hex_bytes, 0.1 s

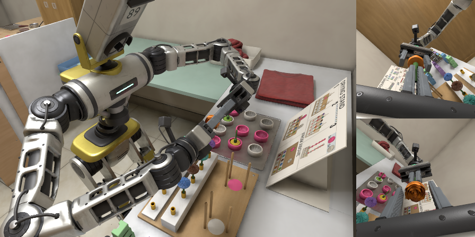R 78 393 505, 59 0 81, 46 -82 -34, 54. L 103 394 540, -59 0 -81, -46 82 34, 5. Base. Camera 1489, -2 60 80, 100 4 0

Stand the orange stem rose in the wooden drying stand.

80080080080080080082B800800800800800800F36800800800
